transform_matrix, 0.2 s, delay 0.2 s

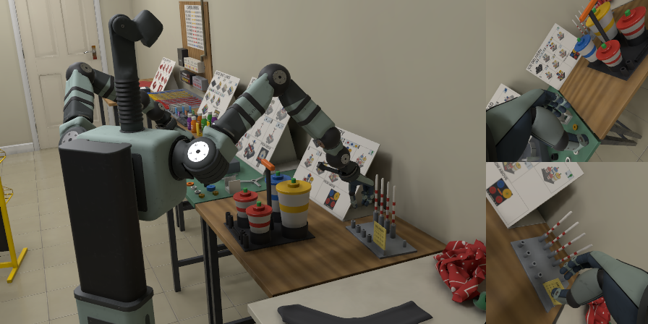R 449 -533 156, 0 -1 -100, 82 -57 0, 25, tips 12 20 104, 20 59 105, 5 58 105, -8 34 56. L 534 140 228, 3 1 -100, -64 77 -1, 54, tips 13 -6 104, 18 -72 106, 3 -73 105, -10 -73 102. Base. Camera -1095 -905 813, 85 42 -31, 43 -90 -5
right matrix: 0.568 0.823 -0.001 0.449 0.823 -0.568 -0.010 -0.533 -0.009 0.005 -1.000 0.156; gripper: 0.025; thumb: 0.012 0.020 0.104; index: 0.020 0.059 0.105; middle: 0.005 0.058 0.105; ring: -0.008 0.034 0.056
left matrix: -0.767 -0.641 0.025 0.534 -0.641 0.768 0.009 0.140 -0.025 -0.009 -1.000 0.228; gripper: 0.054; thumb: 0.013 -0.006 0.104; index: 0.018 -0.072 0.106; middle: 0.003 -0.073 0.105; ring: -0.010 -0.073 0.102
base: 0.000 0.000 0.000

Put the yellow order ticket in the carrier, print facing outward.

right matrix: 0.738 0.675 0.010 0.445 0.675 -0.738 -0.007 -0.585 0.002 0.012 -1.000 0.126; gripper: 0.026; middle: 0.005 0.059 0.105; ring: -0.008 0.034 0.055
left matrix: -0.767 -0.641 0.025 0.534 -0.641 0.768 0.010 0.140 -0.025 -0.008 -1.000 0.228; index: 0.018 -0.073 0.106; ring: -0.010 -0.072 0.102
